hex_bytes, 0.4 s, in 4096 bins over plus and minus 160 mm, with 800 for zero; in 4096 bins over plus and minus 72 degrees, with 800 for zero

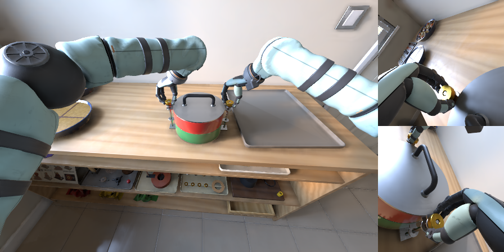R 147 275 416, 0 100 0, -58 0 81, 26, tips 13 17 104, 20 56 106, 5 57 106. L -83 277 427, 0 100 0, 92 0 -38, 20, tips 13 -23 104, 20 -57 105, 5 -55 105. Base. Head 4 29. Camera 413, -1 69 72, 100 2 0

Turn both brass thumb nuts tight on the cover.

8007F2803800801963EC382E9BE7547E57367B07F175679C80480A8018047FC935F1E80C7C77DB7F08317EA80682C7F77FF801802800800
